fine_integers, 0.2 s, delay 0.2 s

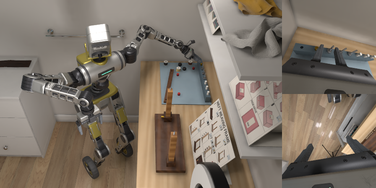R 376 -275 289, 0 0 -100, 0 100 0, 110. L 181 792 136, 66 52 -54, 69 -71 15, 36. Base. Camera 1310 -662 1437, -58 45 -68, 61 79 0
37565,-27504,28884,18,31401,9,11000,18107,79189,13636,-23422,-10607,-13539,3562,0,0,0

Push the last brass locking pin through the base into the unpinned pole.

37576,-27505,28843,20,31406,-7,11000,16412,82892,12554,-24232,-8053,-12758,3562,17,0,3
